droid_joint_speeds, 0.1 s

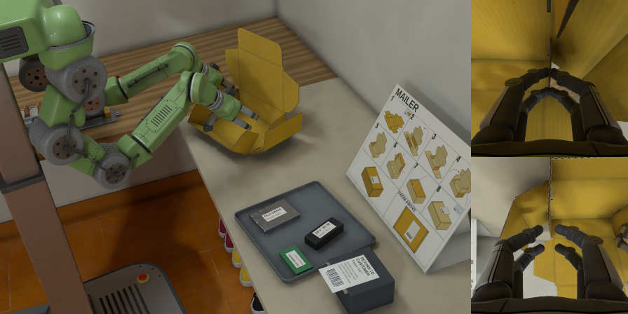R joints -12 -33 58 93 28 -90 -65, 537 -95 134, 66 16 -74, -23 97 0, 17, tips 18 -17 146, 18 16 146, -18 17 146, -18 -17 146. L joints -11 -22 57 74 10 -87 -40, 587 165 79, 60 14 -79, -23 97 -1, 0, tips 18 6 146, 18 -6 146, -18 -5 145, -18 5 145. Torso joints 701. Base. Camera -62 -1528 1134, 29 75 -59, 90 -42 -10

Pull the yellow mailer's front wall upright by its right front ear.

[-0.01, -0.28, -0.70, 0.45, -0.58, 1.72, -0.62, 0.86, 0.000, 0.000, 0.000, 0.000, 0.000, 0.000, 0.000, 0.000, 0.000, 0.000, 0.000, 0.000, 0.00, 0.00, 0.00, 0.00, 0.00, 0.00, 0.00, 1.00, 0.000, 0.000, 0.000, 0.000, 0.000, 0.000, 0.000, 0.000, 0.000, 0.000, 0.000, 0.000, 0.000, 0.000, 0.000, 0.00]
